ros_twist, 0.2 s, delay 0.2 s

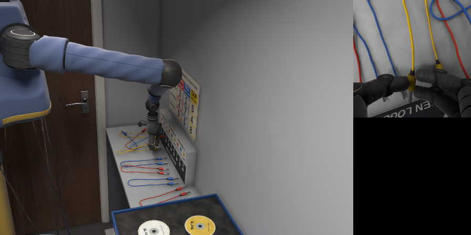R 710 -88 63, 3 -3 -100, 61 79 -1, 6, tips 0 -16 158, 15 14 160, -15 13 160. Base. Camera -65 -1661 1144, 45 77 -45, 88 -48 6

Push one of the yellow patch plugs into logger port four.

twist: {linear: {x: -0.059, y: 0.058, z: 0.244}, angular: {x: 0.02, y: 0.02, z: 0.31}}
gripper: {position: 0.000}
thumb: {thumb_x: 0.000, thumb_y: 0.000, thumb_z: 0.000}
index: {index_x: 0.000, index_y: 0.000, index_z: 0.000}
middle: {middle_x: 0.000, middle_y: 0.000, middle_z: 0.000}
cmd_vel: {linear: {x: 0.000, y: 0.000}, angular: {z: 0.00}}
